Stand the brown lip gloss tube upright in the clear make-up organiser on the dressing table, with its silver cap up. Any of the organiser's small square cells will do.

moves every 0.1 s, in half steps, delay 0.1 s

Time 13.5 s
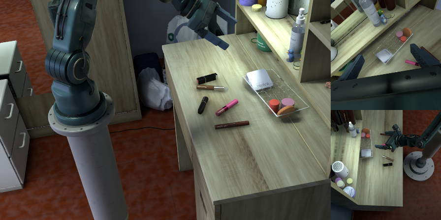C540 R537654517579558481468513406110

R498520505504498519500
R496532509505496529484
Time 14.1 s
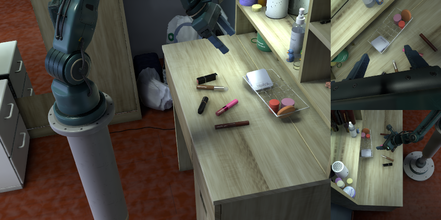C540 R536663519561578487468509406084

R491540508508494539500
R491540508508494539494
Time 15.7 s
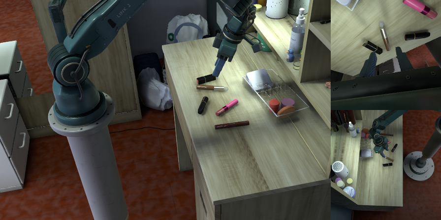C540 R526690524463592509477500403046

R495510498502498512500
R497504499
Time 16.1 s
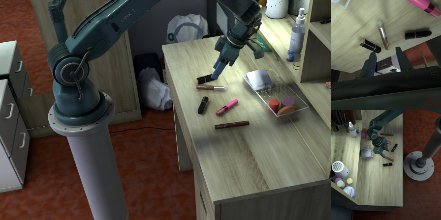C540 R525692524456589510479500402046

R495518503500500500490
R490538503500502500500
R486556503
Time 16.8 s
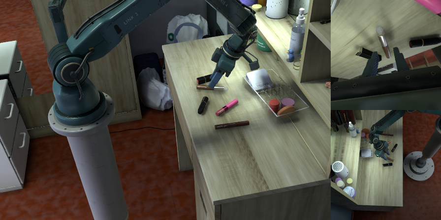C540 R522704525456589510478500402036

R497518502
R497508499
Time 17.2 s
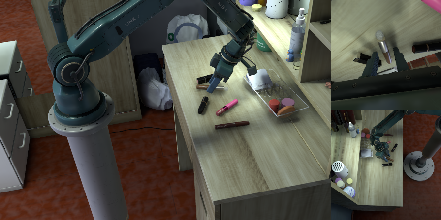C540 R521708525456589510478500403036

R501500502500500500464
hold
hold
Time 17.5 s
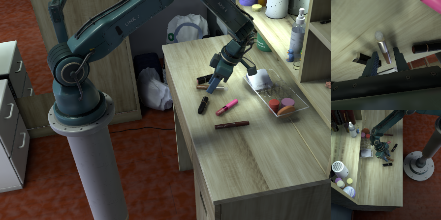C540 R521708525456589510478500403036

hold
hold
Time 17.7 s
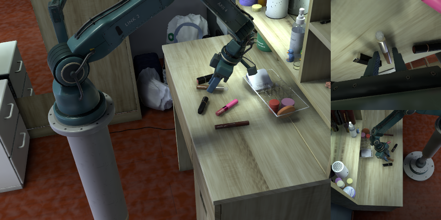C540 R521708525456589510478500403030

hold
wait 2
R502478499
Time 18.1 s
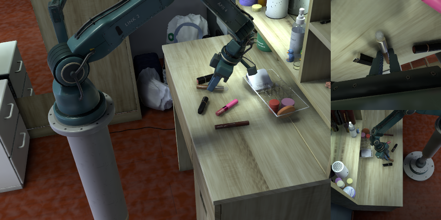C540 R521708525456589510478500403015

R505454497500500496500
R512432493499498482500
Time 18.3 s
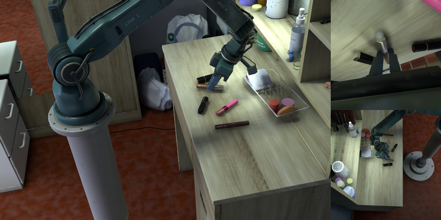C540 R521707525456589510478500402015

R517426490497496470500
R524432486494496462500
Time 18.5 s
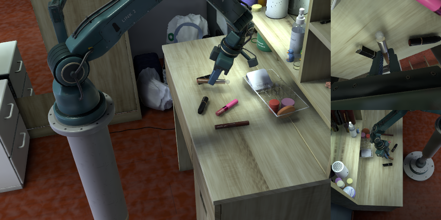C540 R522699524462592510478501402015

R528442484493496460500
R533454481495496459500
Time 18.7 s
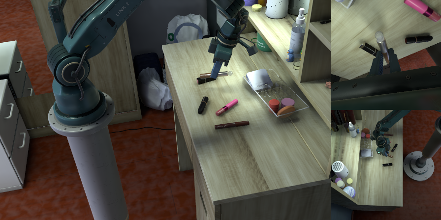C540 R525692523474596508480502402015

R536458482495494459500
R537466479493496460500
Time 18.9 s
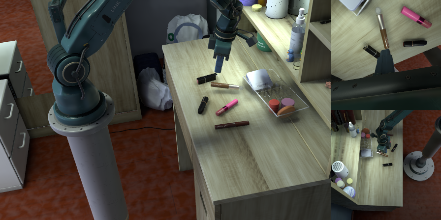C540 R527689522484599506481503402000

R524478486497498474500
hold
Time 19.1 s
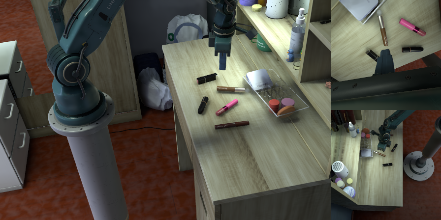C540 R531685519500600504484504401000

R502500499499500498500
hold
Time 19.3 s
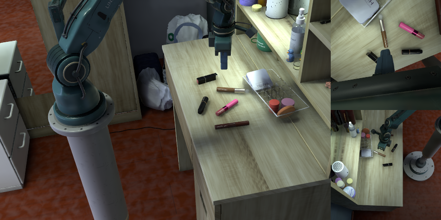C540 R532684519502600504484505401000

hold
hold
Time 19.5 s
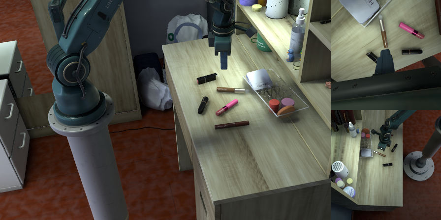C540 R532684519503600504484504401000

R507506501500500504538
R513516499501502511500
R521532500501504518500
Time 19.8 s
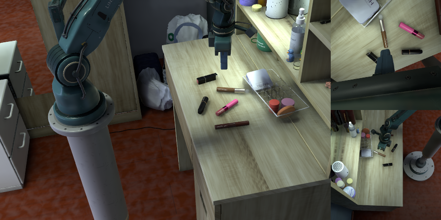C540 R532685519502600504484504401000

R523544503500506525500
R520554503500506528500
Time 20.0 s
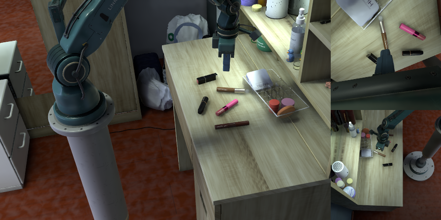C540 R534687519497600504483503402005

R516558500500506525500
R509554500502504515500
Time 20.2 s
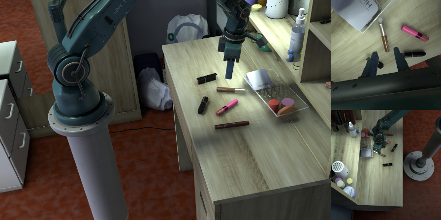C540 R536691519490599504481502402037

R507550501500502509500
R503544501
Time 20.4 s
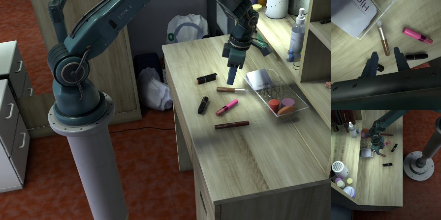C540 R537698519481598504479500402038

R503540501
R502532499
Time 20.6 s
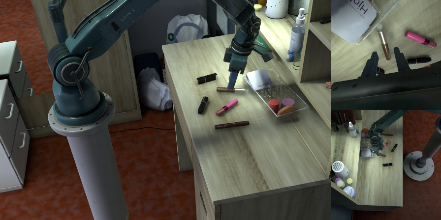C540 R538702519479598504479500402038

R503526501
R500520500
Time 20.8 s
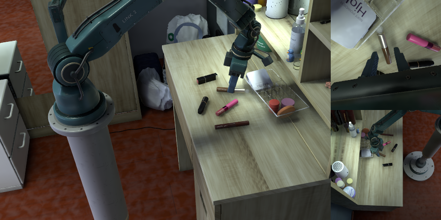C540 R538705519479598504479500402038

R500512500
R500506500
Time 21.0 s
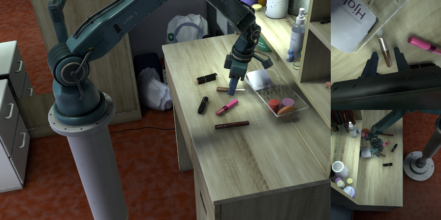C540 R538708519479598504479500402038

hold
hold
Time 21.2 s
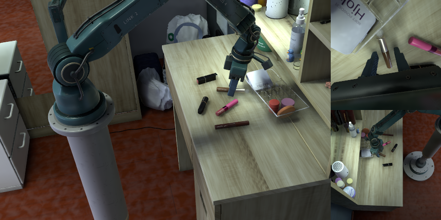C540 R538708519479598504479500402038

R500500500500500500462
hold
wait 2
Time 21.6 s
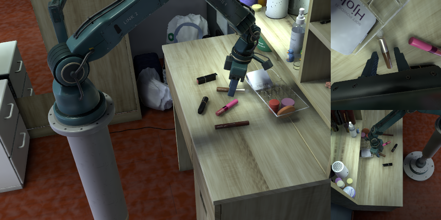C540 R538708519479598504479500402038

hold
hold
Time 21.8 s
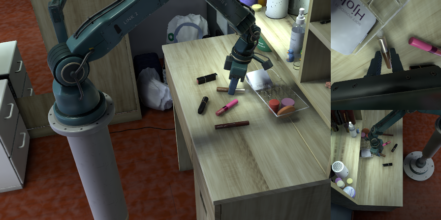C540 R538708519479598504479500402015

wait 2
R497478499501500497500
R494454497499500494500
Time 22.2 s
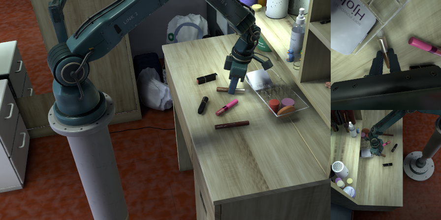C540 R538708519479598504479500402015

R497432495496500484500
R500426491491502473500
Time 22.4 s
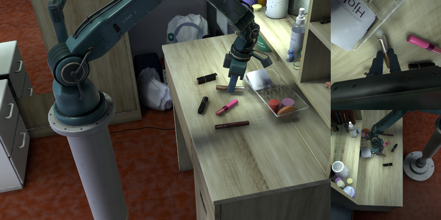C540 R537705519481598504478500402015

R506430490489502465500
R509440488489502460500
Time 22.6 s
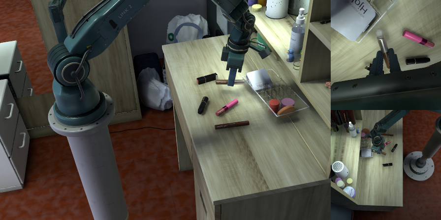C540 R537698518489599502478500402015

R514452488489502460500
R516458484488502459500
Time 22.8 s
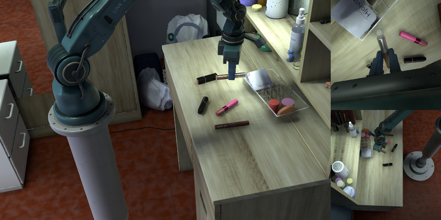C540 R538693517499600500477499403015

R521462484488502459500
R522466483489502460500
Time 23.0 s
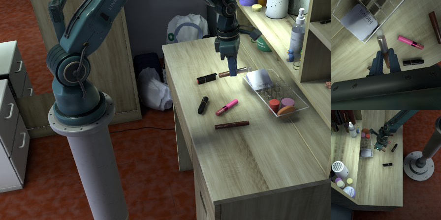C540 R540687516516599495476499403015

R525472483489502460500
R525476483489502460500
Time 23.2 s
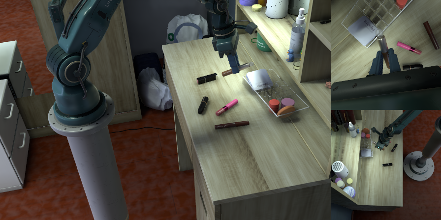C540 R542684514529595491476499403015

R527482482488502459500
R529484481488502459500
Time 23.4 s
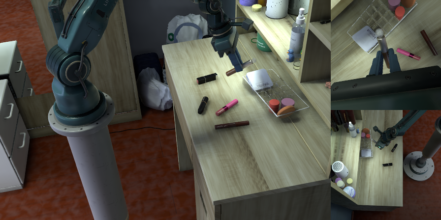C540 R544682512541590488475499403015

R529490481489502460500
R531492482489504460500
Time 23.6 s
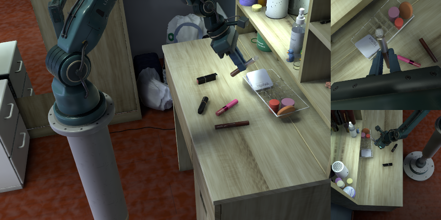C540 R546680511550585485474498403015

R531498485489504460500
R530502483488502459500
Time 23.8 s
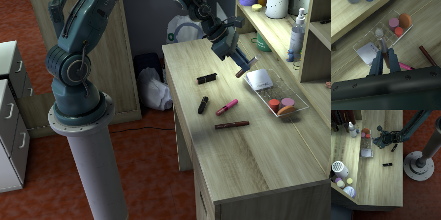C540 R550679509563575481473499404015

R528504484488502459500
R526508485488502459500
